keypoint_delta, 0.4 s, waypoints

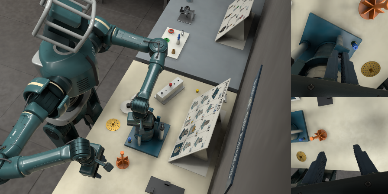R -133 1125 517, 22 96 15, -25 20 -95, 53. L 15 1290 783, 0 100 0, -99 0 13, 8. Base. Camera 2294, 3 79 61, 100 -3 0

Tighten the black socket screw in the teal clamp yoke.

R500500500 L500500500485500502515500498 B500500500
